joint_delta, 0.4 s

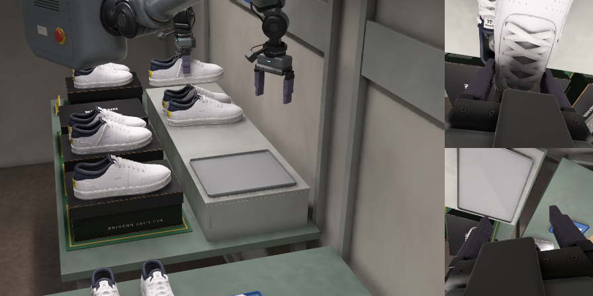R joints 1 116 -14 122 -66 16 122, 331 -489 434, 0 0 -100, 0 -100 0, 94. L joints 99 20 -112 84 -72 10 123, 540 121 349, 1 0 -100, -52 -85 -1, 73. Torso joints 687. Base. Camera -949 -1500 1004, 66 63 -42, 69 -73 0

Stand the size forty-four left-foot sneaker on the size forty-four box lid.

R498500502500500500501500 L524654468632513470475490
